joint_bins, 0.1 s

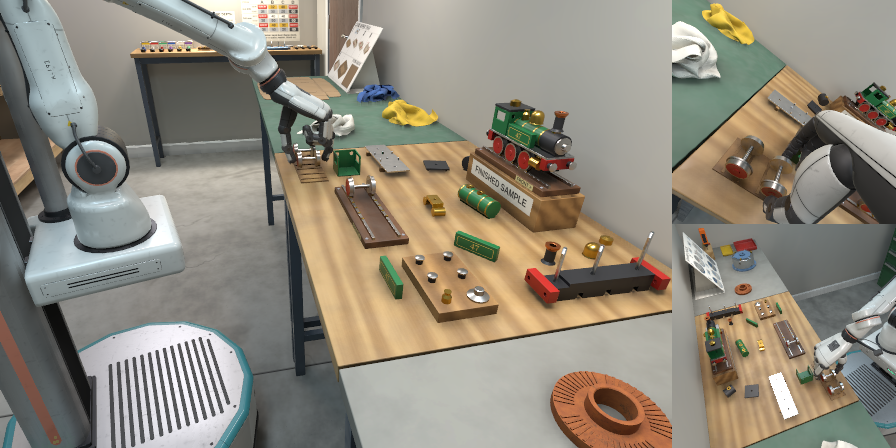R joints -1 -14 131 -27 32 20, 531 -7 888, 0 0 -100, 97 -23 0, 40, tips 21 24 177, 21 109 178, 9 62 105, -14 58 94, -31 56 85. Torso joints 362. Base. Camera 131 -966 1260, 39 78 -48, 90 -44 1

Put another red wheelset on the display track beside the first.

128 128 128 128 128 128 64 128 129 128 128 127 128 128 128 128 128 128 128 128 128 128 128 128 128 128
